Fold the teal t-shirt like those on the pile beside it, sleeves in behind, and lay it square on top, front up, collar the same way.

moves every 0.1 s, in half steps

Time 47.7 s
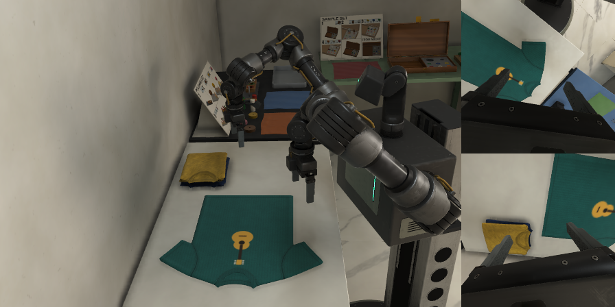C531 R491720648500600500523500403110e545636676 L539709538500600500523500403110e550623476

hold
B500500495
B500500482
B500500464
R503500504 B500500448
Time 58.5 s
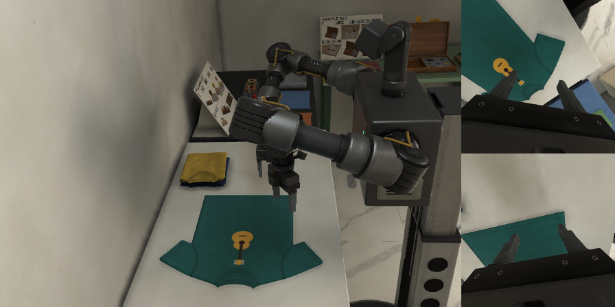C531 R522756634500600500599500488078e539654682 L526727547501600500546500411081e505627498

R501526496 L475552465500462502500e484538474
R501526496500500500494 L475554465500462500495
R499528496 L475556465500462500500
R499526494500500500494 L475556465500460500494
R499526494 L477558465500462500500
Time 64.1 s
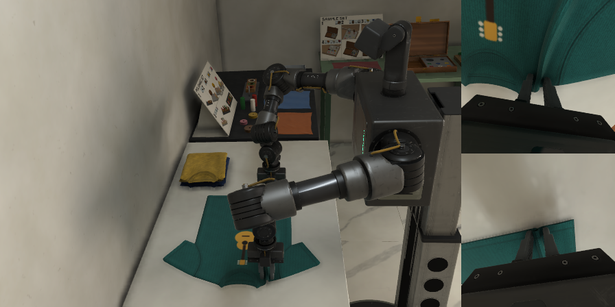C531 R521781632499600500599501488021e535673677 L508781523500600500599500488021e499674475

hold
R500504500500500500494 L500504500500500500493
hold
L500506498
R500506500
R500506500500500500495 L502504498500500498495
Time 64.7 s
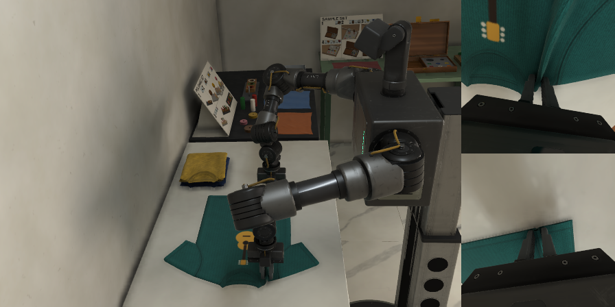C531 R521781632499600500599501488015e535673677 L508781523500600500599500488015e499674475

hold
L500506500
hold
R500504500500500498496 L500506500500500500496
hold
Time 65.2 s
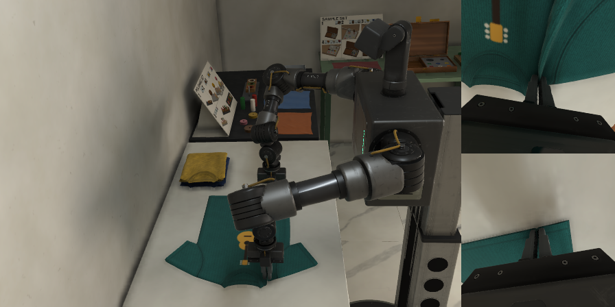C531 R522781632500600500599500488005e535673677 L508781523500600500599500488004e499674475

R498506500500500500500
L500504498
hold
hold
L500506500
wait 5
R500504500
hold
hold
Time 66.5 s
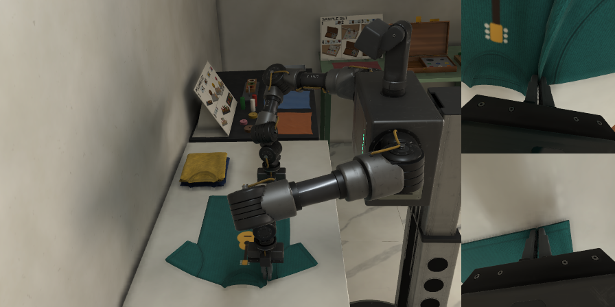C531 R521781632500600500599500488005e535673677 L508781523500600500599500488004e499674475

L500504500
R498506500
hold
L500506500
hold
R500504500
hold
hold
R498506500
hold
L500504500
hold
R500504500 L500506500
hold
hold
R498506500
hold
hold
hold
hold
R500504500
L500504500
hold
R500506500
L500506500
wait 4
L500504500
R498504500
hold
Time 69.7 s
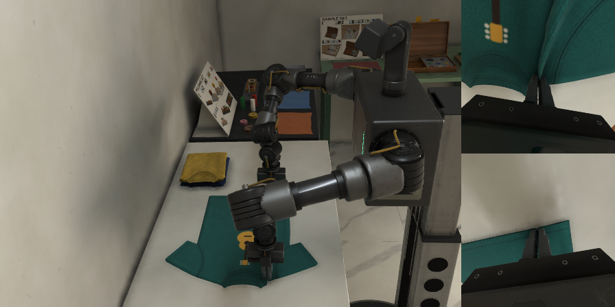C531 R521781632500600500599500488005e535673677 L508781523500600500599500488004e499674475

L500506500
R500506500
hold
hold
L500504500
hold
L500506500
R500504500
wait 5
R498496502 L498496498
R496486503 L496486499
R494476501 L494476501
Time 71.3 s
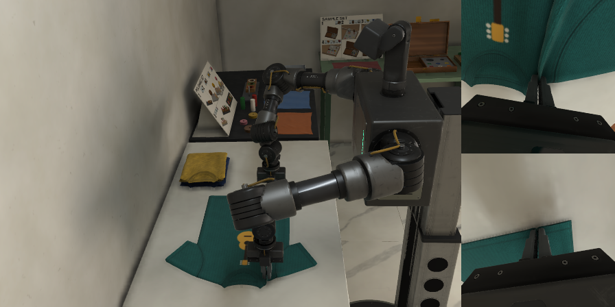C531 R521780632500600500599500488005e535672678 L508780523500600500599500488004e499673474

R494468501 L494468501
R494464501 L492464499
R492462501 L490462499498500500500
R488460502 L488460502
R486458504500500498500 L486458502
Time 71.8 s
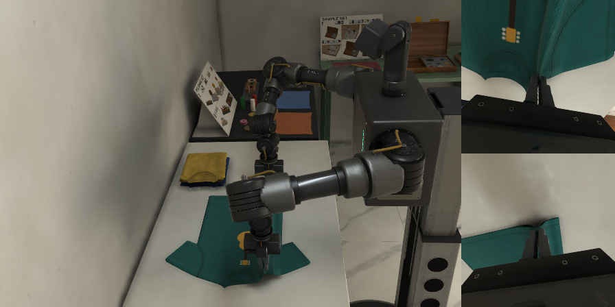C531 R519771632500600500599500488005e536666679 L506771523500600500599500488004e499666474

R482454504 L482454501
R482452503 L482452501
R478450501e500460500 L478450503
R474450504e500458498 L476450503
R470450504e499460496 L472450504
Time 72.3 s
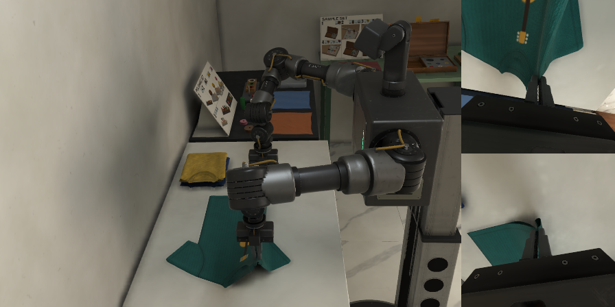C531 R514759633500600500599500488005e536657679 L501759524500600500599500488004e499656473

R470452504e499462494 L470450502
R468452502 L466452503
R466454503 L466456503
R466458503 L466458503
R464460505 L464460503
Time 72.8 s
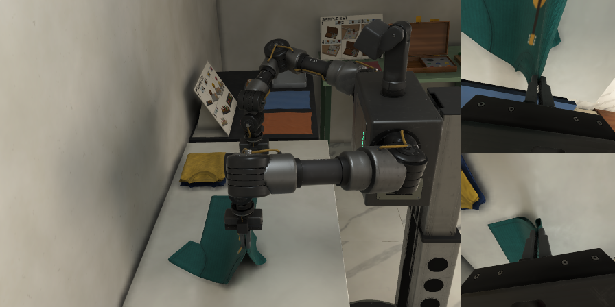C531 R506747634500600500599500488005e536648678 L492747524500600500599500488004e500648472

R464462505 L462462505
R462466505 L462464505
R462468505 L462468505
R462470503 L464470503e503474510
R464472503 L464474503
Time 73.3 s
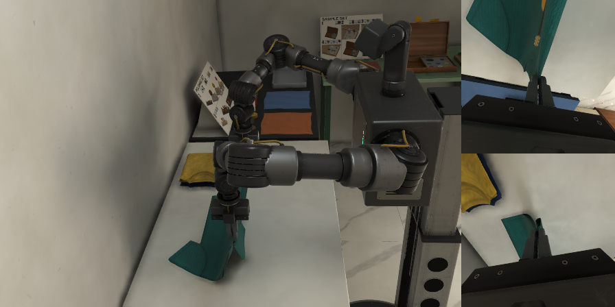C531 R496739635501600500599499488005e535643675 L483739526500600500599500488004e501642474

R466476505 L466476503
R468480504 L468480504
R470482502 L470480502
R474484502 L474484502
R478488503 L478488501
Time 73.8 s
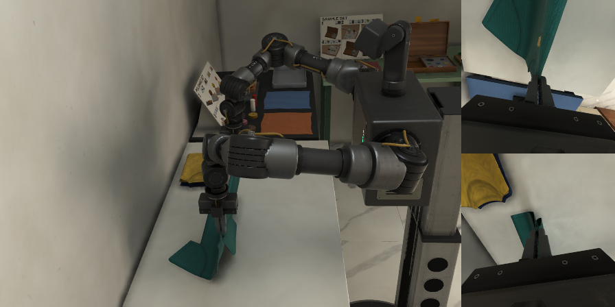C531 R489734636501600500599499488005e532641671 L476734526500600500599500488004e501638477

R486492502 L486492502
hold
hold
hold
hold
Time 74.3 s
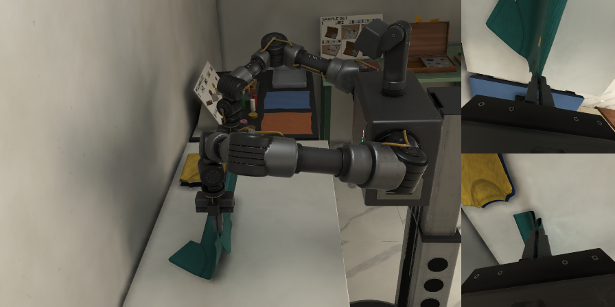C531 R487733636500600500599500488005e532640670 L473732527500600500599500488004e501638478

hold
hold
hold
hold
hold
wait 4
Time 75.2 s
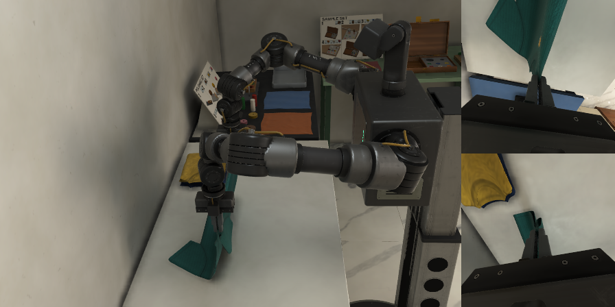C531 R487733636500600500599500488005e532640670 L473733527500600500599500488004e501638478

hold
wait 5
R504506499500500502500 L504506499500500502500
R506512499501500504500 L506512499501500504500
R508518499501500506500 L508518499501500504500
R508518499501500506500 L508520499501500504500
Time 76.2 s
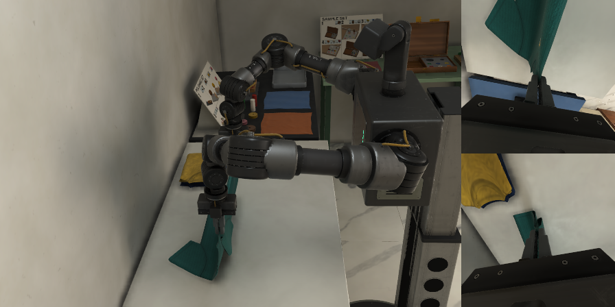C531 R488735636497600500599503488005e533641672 L474735527498600500599502488004e501639477

R510522499501500506500 L508522499501500506500
R510522499501500506500e506510511 L510522499501500508500
R512524498501500508500e505508509 L512522498501500508500
R514524498501500508500 L516524498501500508500
R518524497501500508500 L518526497501500506500
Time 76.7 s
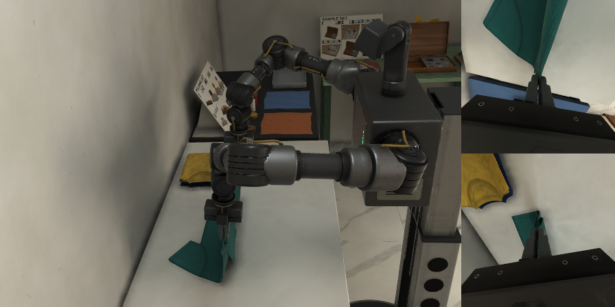C531 R491741636491600501599509488005e534644674 L477741526492600501599508488004e500643475

R518526497501500508500 L518526497501500506500
R520528499501500508500 L520526497501500508500
R522528499501500506500 L522528497501500508500
R526526496499500506500 L524528497501500508500
R528526496499500508500 L526526496501500508500
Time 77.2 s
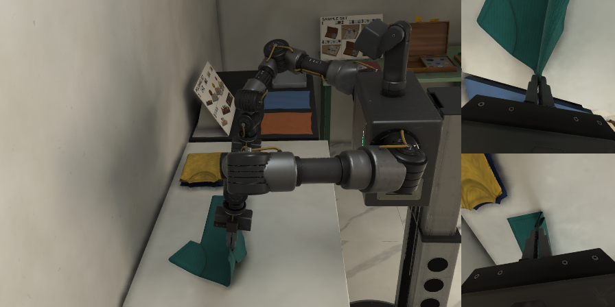C531 R496748635485599502598515488005e535649678 L482748526485599502598515488004e500647473

R530528498501500508500 L530528496501502508500
R530528498501500508500 L530528498501500508500
R530530496501500508500 L532528498501500508500
R532528496501500508500 L534528495501500508500
R532528498501500508500 L534528495501500508500
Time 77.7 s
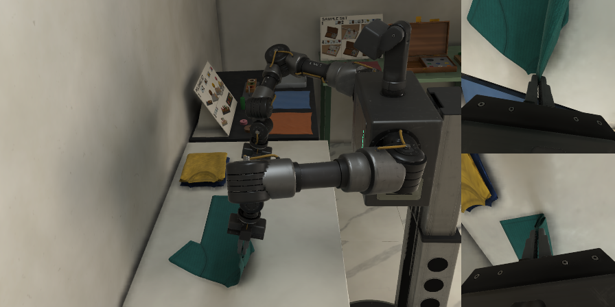C531 R504755634478598503597522488005e537655681 L490755525478598503597522488004e499653472

R532528498501500510500 L532530496501500508500e497518508
R532530496501500508500e503522504 L532530498501500508500e496522515
R532530496501500508500e500524502 L532528496499500508500
R532528496501498508500e501524504 L532528496501500508500
R532528498501500508500e505530505 L532528496501500506500
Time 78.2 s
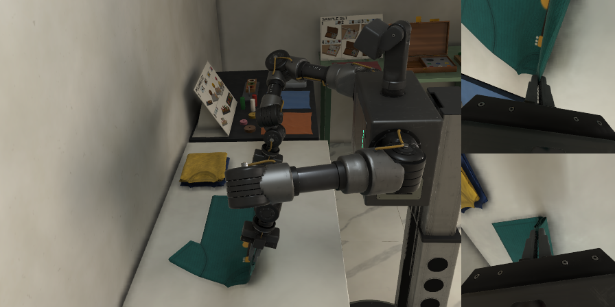C531 R511762633472596504595529488005e538661682 L497762524472596503595528488004e498659475

R532528498501500506500e509540509 L532528496501500506500
R532528498501500506500e514550514 L532528498501500506500
R532526498501500506500 L530526498501500508500
R530524496501500506500 L530524496501500508500e500540512
R530524496501500506500 L530524496499500506500e501552510
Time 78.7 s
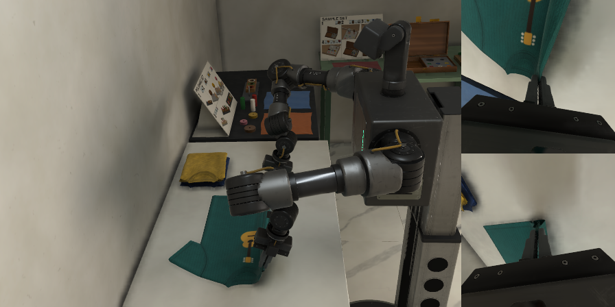C531 R519769633466594504593534489005e540671684 L506769523466594504593534488004e498667479

R528524496501500506500 L530524496501500506500
R528522496501500506500 L528522496501500506500
R526522498501500506500 L526520496501500506500
R526520498 L526520498
R524518499501500504500 L526518498500500502500
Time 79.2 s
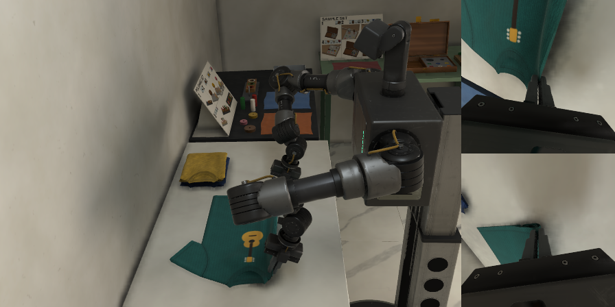C531 R526775632462592505592538489005e542678684 L513775522462593505592538489004e499677483

R524516497 L522516495498500502500
R522514497500500502500 L522516497501500504500
R520514497500500502500 L520514497e504516528
R518512497 L518512497500500502500e502508532
R516512498500500502500 L516510498e504508530
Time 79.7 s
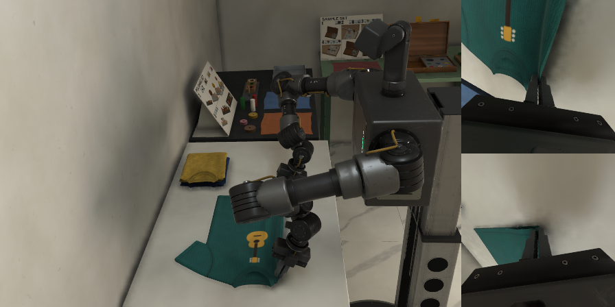C531 R531778631460592505591540489005e544684684 L518778521460592505591540488004e500681490

R514510498 L514510498500500502500e504510526
R510506501500500502500 Le504508514
L502502500
hold
hold
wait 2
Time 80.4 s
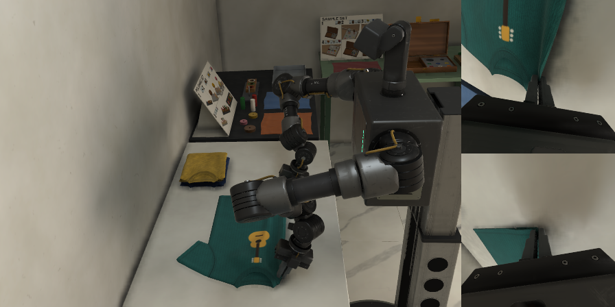C531 R532779631459591505590541489005e545686685 L519779521460591505591541489004e500683493

R500498498500500500509 L502498500498498500509
R502496498498500498521 L502496500498498500521
R504494497 L504494499
R506492499500500500524 L506494499500500500520
R508490497e493500495 L508490499e497492519
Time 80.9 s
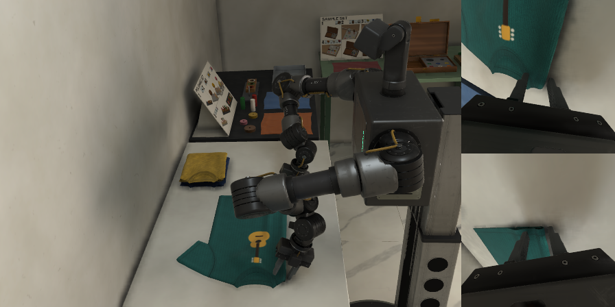C531 R533778630460591505591541489038e545685684 L520778521460591504591541489038e500682496

R510488499500500500508 L510488499500500500508e499484533
R512486500 L512484498e498476543
R512482498 L514482500e498474543
R510476499499500496500 L508476499499500496500e496466517
R504472497499500492500e480474485 L506474497499500492500
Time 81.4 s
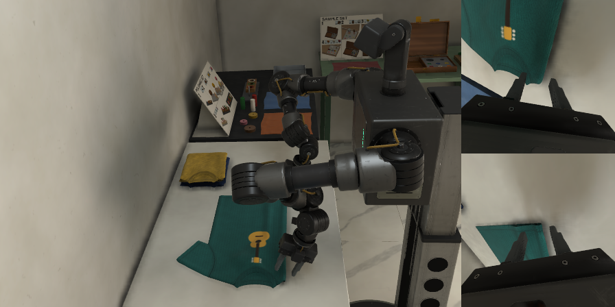C531 R536773630461592504591539488046e541682682 L522773521461592504591539489046e500676503

R494470499501500490500e488478500 L494472499499500490500
R482472501501500490500e497474506 L484472502499500490500
R474472504499500490500e501460510 L473472506499500490500
R466474505499500490500e504458512 L469474506498500488500
R460480504500500488500 L460480506500500486500
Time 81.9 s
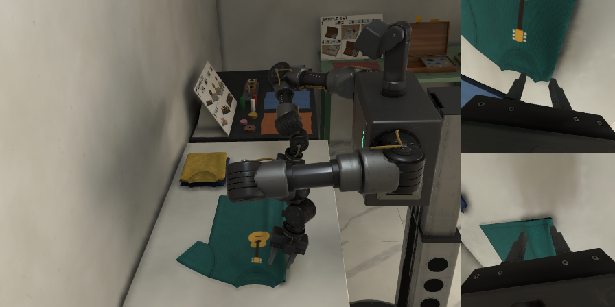C531 R531767631468595503594532488046e541674683 L518767521469595503594532488046e498666491

R452492503500500486500 L452490507500500486500
R444498504498500484500 L442498506500500486500
R436502507498500484500 L437502509500500486500
R431502510498500484500 L431504510500500484500
R428504508498500484500 L428504508498500484500
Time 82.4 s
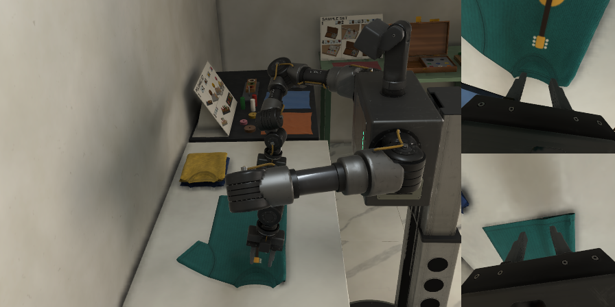C531 R515766633483598502598517488046e540669683 L502767524483598502598517488046e498662476

R426506508498500484500 L426504506498500484500
R430506508498500484500e474490471 L430506506498500484500
R434510507498500486500 L434510505500500486500
R440512506499500490500 L441514508500500488500
R446522506499500492500 L449522507499500492500
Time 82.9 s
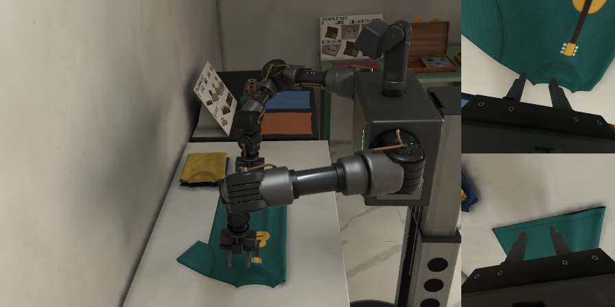C531 R500769634494600500599506488046e534668677 L486769525494600501599506488046e498663476

R452526507499500494500 L452526505499500494500
R458532506499500494500 L458532504499500496500
R464532503 L462532503499500496500
R468530502500500498500 L470530502499500496500
R476526503502500498500 L474524502
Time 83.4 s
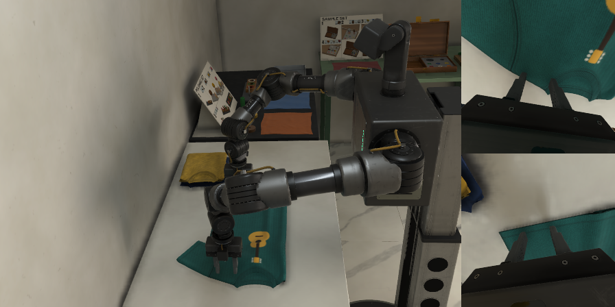C531 R488777636499600499599501488046e529673669 L475777526500600500599500488046e498669483

R486514502 L486516502500500498500
R494504501500500500500
hold
hold
hold
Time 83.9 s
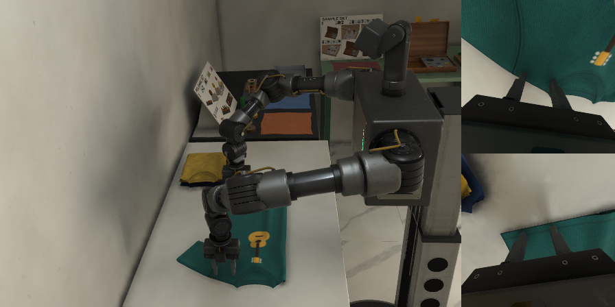C531 R487778636500600499599500488046e528675667 L474778527500600500599500488046e498671485

R502506498 L500504500
R504514497502500500500 L500512500500500502500
R504520497 L500518500
R502518500 L500518500
R500512500 L500514500
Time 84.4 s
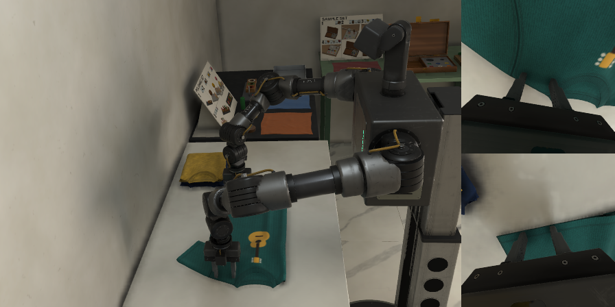C531 R488781635500600500599500488046e528677666 L474781527500600500599500488046e498673485

R500508500 L500510500
hold
R500506500
hold
L500506500
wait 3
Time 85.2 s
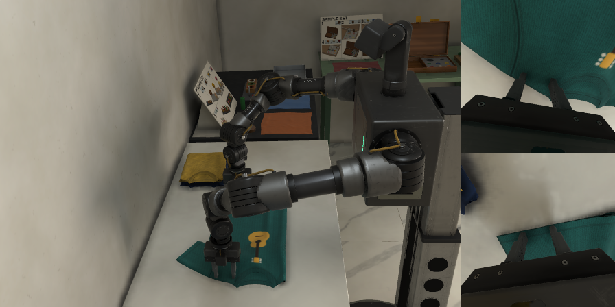C531 R488781635500600501599500488046e528677666 L474781527500600500599500488046e498673485

hold
R498506500500500500495 L498506500500500500495
L496506501
R496506501500500500490 L496506501500500500492
R494506501 L494506499
R492506501498500498497 L494506499500500500497
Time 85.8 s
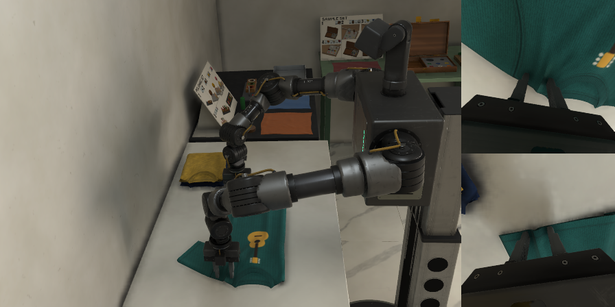C531 R487781635500600501599500488037e527677665 L474781527500600500599500488036e498673486

R492506501 L492506499
R494506501500500500496 L492506499500500500496
R494506501
R494506501500500500496 L494506501500500500496
R492506501 L494506501
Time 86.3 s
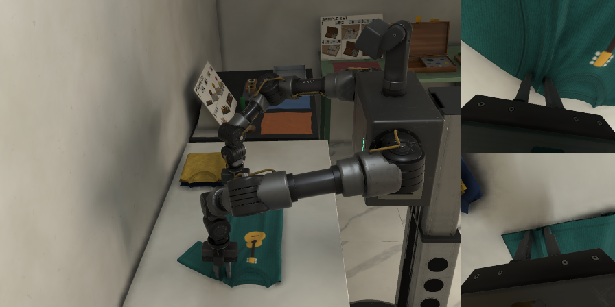C531 R486781636500600500599500488026e527677664 L472781527500600500599500488026e498673486

R494506501500500500496 L494506499500500500495
R494506501 L494506499
R494506501500500500496 L494508499498500500496
R492506501 L494506499
R494506501500500500495 L494506499500500500496
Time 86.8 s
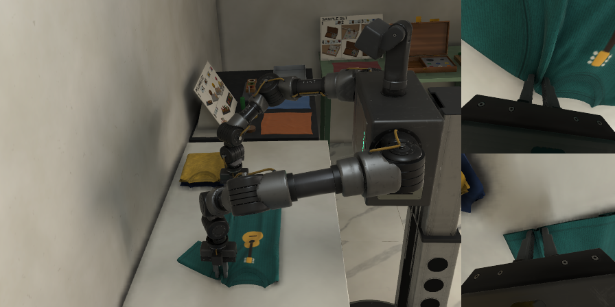C531 R485781636500600500599500488018e526677663 L471781527500600500599500488017e498674488

R494506501 L492508499
R494506501500500500496 L494506499500500500496
R492506501 L494506501
R492506501500502500497 L494508501498500500497
R492506501 L492508499
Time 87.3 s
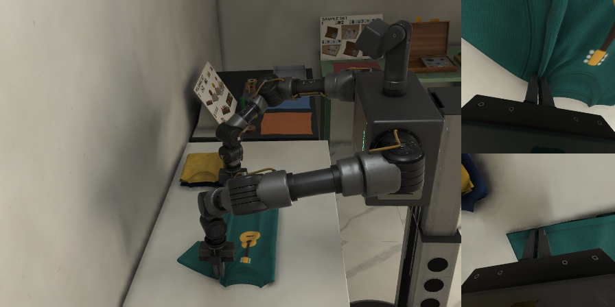C531 R483781636500600501599500488005e526677663 L470781527500600500599500488005e498674488

R494506501 L494506499
hold
L498508498
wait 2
L498506498
hold
R498508502 L498508498
hold
R498506500
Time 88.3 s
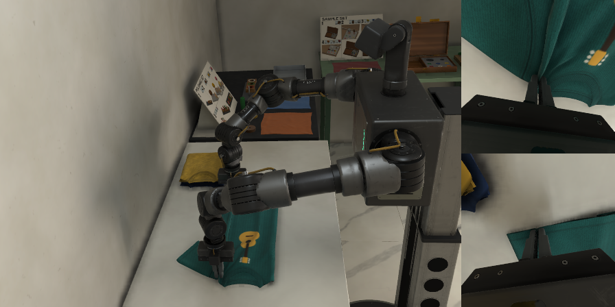C531 R483781636500600501599500487005e526678662 L469781528500600500599500487005e498674489

hold
L500506498
hold
hold
L498508498
hold
hold
L500506498
hold
L500508498
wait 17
L500506498
hold
L500508498
hold
hold
hold
hold
hold
hold
hold
hold
hold
hold
hold
hold
hold
hold
R502498502 L502498498
R504490501 L504490497
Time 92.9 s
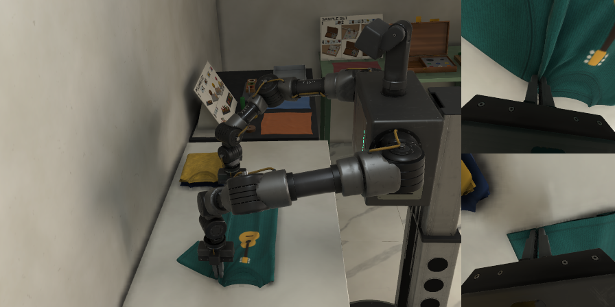C531 R483781636500600501599500487005e526677662 L469781527500600500599500488004e498674489

R504482501498498500500 L506482497
R506474501 L508474497
R510468501 L510468497502498500500
R512468500 L510468499
R510466501 L512468496
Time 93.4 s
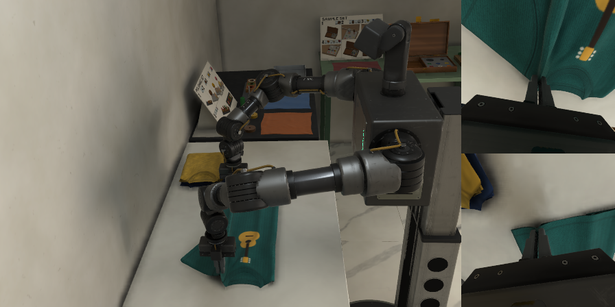C531 R485775636500600500599500488005e527673666 L471775527500600500599500488004e498669485

R512466498 L514466498
R516464500 L516464498
R520462499 L518460497
R522460499500500498500 L522460497
R524460499 L524460497
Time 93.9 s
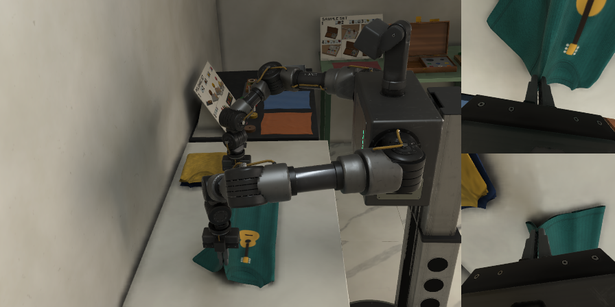C531 R489766636500600500599500488005e530667671 L475765526500600501599500488004e498662480

R526458498 L527460494
R530460496 L530460496
R532460498 L532460498
R534462495e513472518 L534460495
R534464497e514474516 L534464495
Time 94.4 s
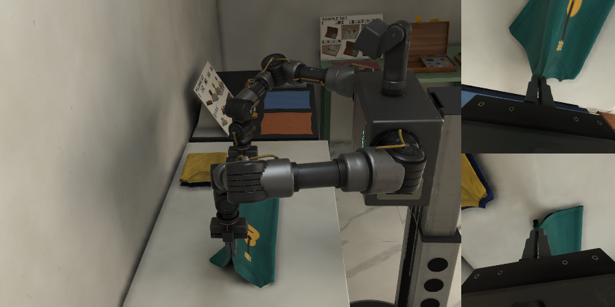C531 R496755635500600500599500488005e533661676 L483755525500600500599500488004e499654475

R534466495e515478518 L534466497
R534468495e515480518 L534470495
R534470497e512470512 L536468497
R536472497e509460507 L536472497
R536476497e512466510 L536476495
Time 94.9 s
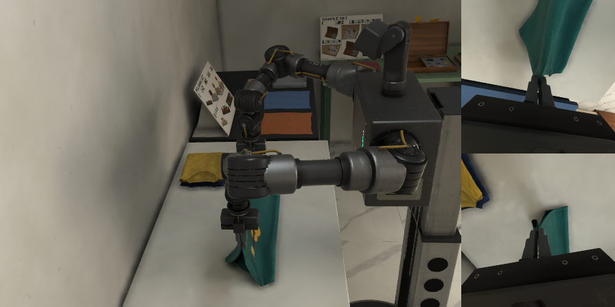C531 R505747634500600500599500488005e536654680 L491747524500600500599500488004e500648471

R536476495 L536478495
R534478495 L534478495
R532480498 L532480498
R532484498 L532482496
R530486498 L530486496
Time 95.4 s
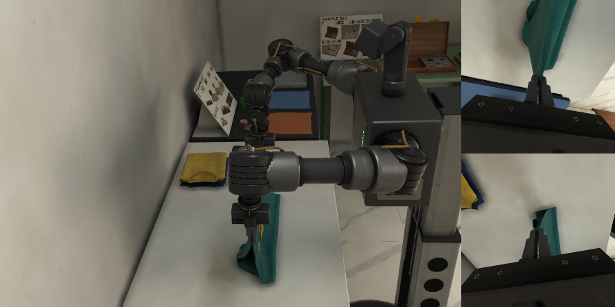C531 R513742633500600500599500488005e540650682 L500742523500600500599500488004e501645469

R526486496 L526488496
R522488497e507484505 L524490497
R518492497e504482501 L520490497
R512494498e502486500 L512494498
R506498499
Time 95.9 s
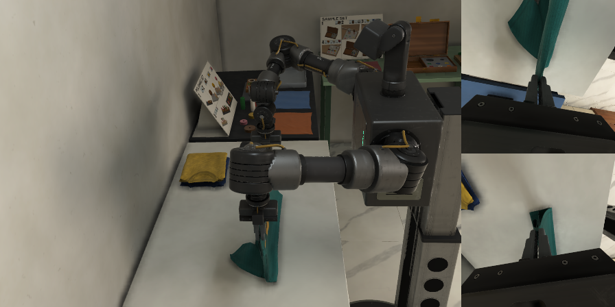C531 R518740632500600500599500488005e541647683 L505740523500600500599500488004e502643468

hold
hold
hold
hold
hold
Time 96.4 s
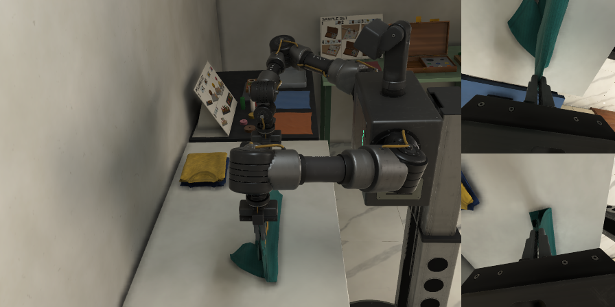C531 R518740632501600500599499488005e541647683 L505740523500600500599500488004e502643468

hold
hold
hold
hold
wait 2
R506496499 L508496499
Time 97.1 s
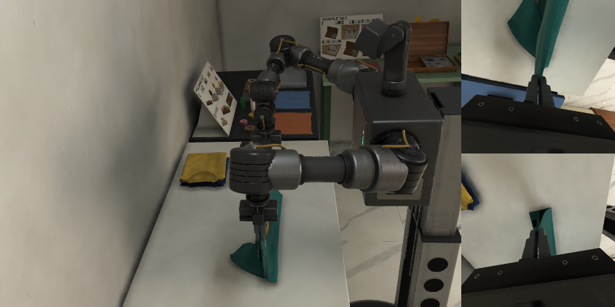C531 R518740632501600500599499488005e541647683 L505740523500600500599500488004e502643468

R514492498 L514492498
R520488497500500502500 L520488499
R524488497 L524488499498502500500
R525492494 L526490498
R526496496 L526494496
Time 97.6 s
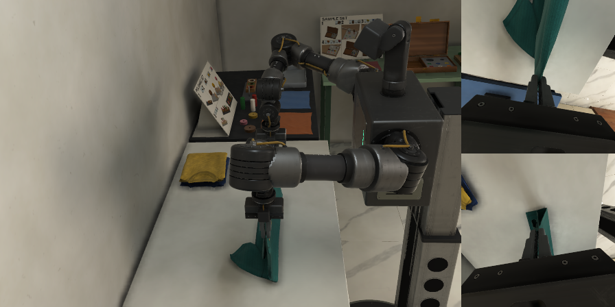C531 R523737632500600500599500488005e542645684 L510737522500600500599500487004e502641469

R524498497 L524498497
R520498497 L518500497500500498500e500494502
R508504499500500498500 L508504499e500496502
R498510500499500496500 L498510498499500496500
R492516501 L492514501499500496500
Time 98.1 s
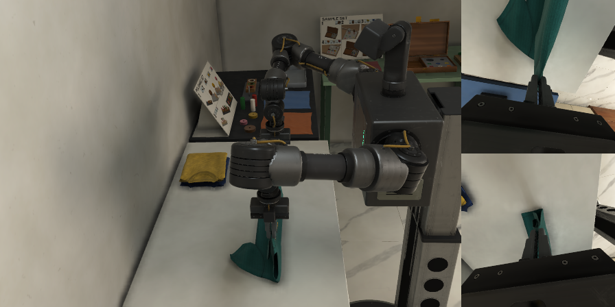C531 R527738631501600499599499488005e543646685 L513738522501600499599499487004e502641469

R490516501499500496500 L490516501499500496500
R488518502499500494500 L490518501499500496500
R488518502499500494500 L488520500499500494500
R486518500501500496500 L486520500499500494500
R484520500501500496500 L484520500
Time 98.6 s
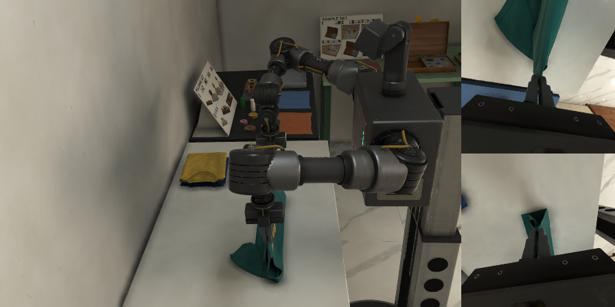C531 R524743631505600499599495488005e541649683 L510743522506600499599494488004e501645469

R480520503499500496500 L482520503499500496500
R478520503499500496500 L478520503501500496500
R476520503499500496500 L476518503499500494500
R476520503499500494500e486506486 L476520503499500494500
R474520504499500494500 L472520504499500494500
